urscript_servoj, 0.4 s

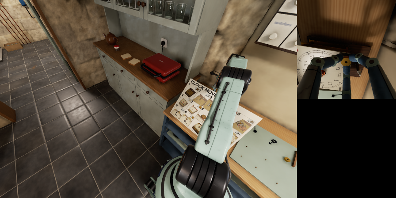R joints 74 66 41 8 72 38, 175 -669 911, 0 1 -100, -42 -91 -1, 18, tips 0 -18 146, 14 7 146, -15 9 146. Torso joints 281. Base. Camera 32 161 1529, 51 -43 -75, -64 -77 0
servoj([1.2904, 1.1440, 0.7075, 0.1326, 1.2649, 0.6694])
rq_move(222)
set_thumb([0.000, -0.018, 0.146])
set_index([0.014, 0.007, 0.146])
set_middle([-0.015, 0.009, 0.146])
set_torso([0.281])
set_base([0.000, 0.000, 0.0000])

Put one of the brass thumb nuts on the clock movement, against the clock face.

servoj([1.2950, 1.1451, 0.7059, 0.1416, 1.2644, 1.5326])
rq_move(248)
set_thumb([0.000, -0.007, 0.141])
set_index([-0.003, 0.003, 0.137])
set_middle([-0.002, 0.002, 0.140])
